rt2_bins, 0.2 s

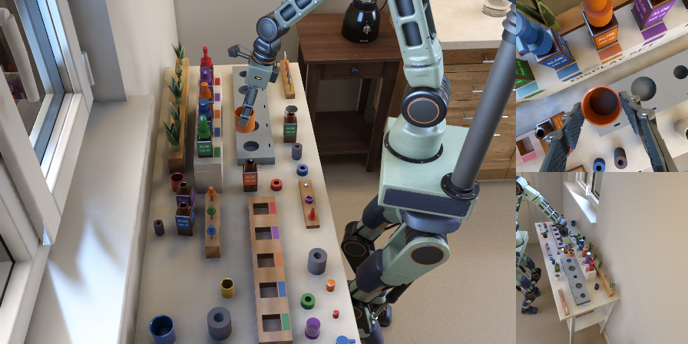R 495 -63 161, 26 4 -97, 12 -99 -1, 59. Base. Camera 200 1086 1067, 16 -70 -69, -97 -22 0

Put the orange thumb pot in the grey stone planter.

0 130 92 114 128 128 127 153 128 128 128
